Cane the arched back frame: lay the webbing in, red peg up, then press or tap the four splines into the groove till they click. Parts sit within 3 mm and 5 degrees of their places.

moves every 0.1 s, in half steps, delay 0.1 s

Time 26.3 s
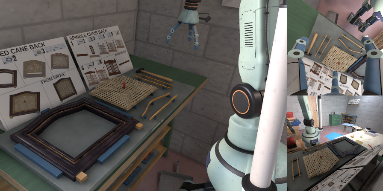C530 R555570516500600501450500413142t500418647i571541647m429541647e582496434

hold
B501502500
B504509500
B507517500
B510524500
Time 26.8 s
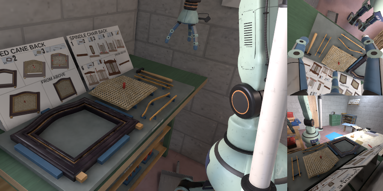C530 R554570515499600500450500413142t500418647i571541647m429541647e580496433

B512529500
B512531500
B512529500
B510525500
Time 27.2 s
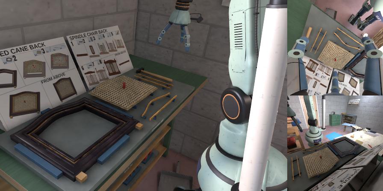C530 R542570506500600501450500413142t500418647i571541647m429541647e570496425

B508520500
B505512500
hold
hold
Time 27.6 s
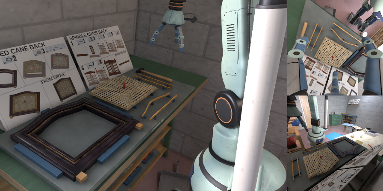C530 R536570501500600501450501413142t500418647i571541647m429541647e563496419

hold
hold
hold
hold
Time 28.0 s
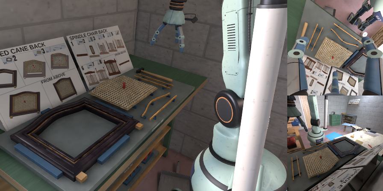C530 R536570501500600501450500413142t500418647i571541647m429541647e563496419

hold
R494504501500504500500t500508500i493496500m507496500
R487510501500510500500t500512500i490494500m510494500
R480520501500520500500t500511500i490495500m510495500
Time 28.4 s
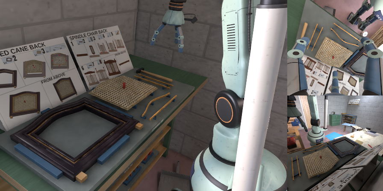C530 R536571501500600501449500414137t500423647i566538647m434538647e563496419

R472528502500528500500t500508499i491495499m509495499
R466532503500530500500t500506500i491495500m509495500
R464532502500530500500t500505500i491494500m509494500
R467530502500532500500t500506500i490494500m510494500
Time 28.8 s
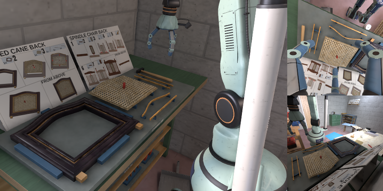C530 R529576502500600500432500426111t500434647i554532647m446532647e561497422

R467532502500532500500t500507500i490494500m510494500
R466532503500532500500t500508500i490494500m510494500
R465532505500532500500t500508500i490494500m510494500
R466532503500532500500t500508500i490494500m510494500
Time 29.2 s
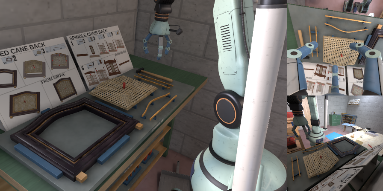C530 R522583503501600500416501445087t500443647i543524647m457524647e558499426

R466530503502532501500t500508500i489494500m511494500
R464532502502532501500t500508500i491495500m509495500
R464532502500532500500t500511500i495497500m505497500
R466532503499532502500t500512500i497498500m503498500
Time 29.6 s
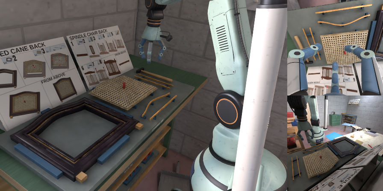C530 R514590504501600500406501467063t500453647i531518647m469518647e554502430

R466532503501532503500t500512500
R467532502502532501500t500507498i488493496m512493496
R464532502500532500500t500504500i499500500m501500500
R466532503500532500500
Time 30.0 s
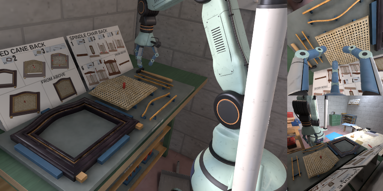C530 R507597504500600500400500491044t500466646i524514645m476514645e550505434

R466532503500532500500
R466530503500532500500
R466532503500530500500
R467532502502530501500
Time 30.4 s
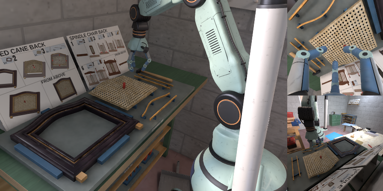C530 R499604505501600500401501515049t500467647i528516647m472516647e545509438

R467530502502532501500
R464532502500532500500
R466532503500532500500
R469530503502528501500
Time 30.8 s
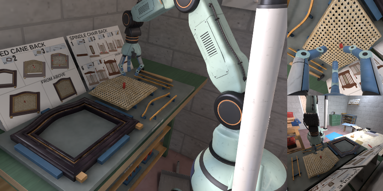C530 R492611506501600500407501538049t500467647i528516647m472516647e540514442

R473524501501524503500
R480516501499518502500
R489512502500512500500
hold
